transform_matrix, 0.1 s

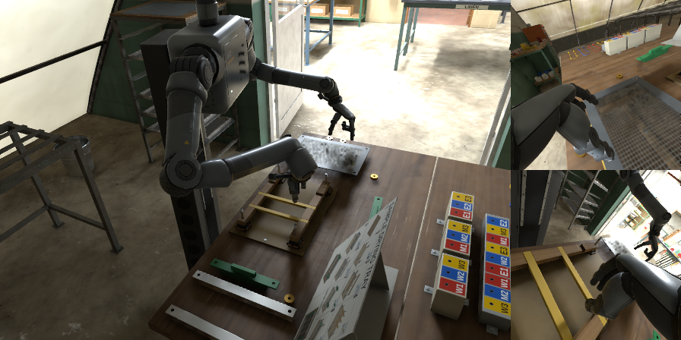R 341 -139 96, 1 1 -100, -25 97 1, 26, tips 17 25 123, 25 68 125, 6 68 125, -13 40 66. L 462 335 76, -9 -37 -92, -97 26 -1, 58, tips 17 4 124, 28 -97 125, 6 -43 75, -13 -40 67. Base. Camera 524 -1120 893, -25 78 -57, 96 26 -6
right matrix: -0.969 -0.246 0.007 0.341 -0.246 0.969 0.009 -0.139 -0.008 0.007 -1.000 0.096; gripper: 0.026; thumb: 0.017 0.025 0.123; index: 0.025 0.068 0.125; middle: 0.006 0.068 0.125; ring: -0.013 0.040 0.066
left matrix: -0.244 -0.965 -0.093 0.462 -0.891 0.261 -0.371 0.335 0.382 -0.007 -0.924 0.076; gripper: 0.058; thumb: 0.017 0.004 0.124; index: 0.028 -0.097 0.125; middle: 0.006 -0.043 0.075; ring: -0.013 -0.040 0.067
base: 0.000 0.000 0.000

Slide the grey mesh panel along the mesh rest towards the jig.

right matrix: -0.969 -0.246 0.006 0.342 -0.246 0.969 0.009 -0.139 -0.008 0.007 -1.000 0.096; index: 0.026 0.068 0.125; ring: -0.013 0.041 0.066
left matrix: -0.125 -0.988 -0.088 0.444 -0.898 0.151 -0.414 0.370 0.422 0.027 -0.906 0.064; thumb: 0.017 0.004 0.123; index: 0.028 -0.096 0.125
base: 0.000 0.000 -0.001
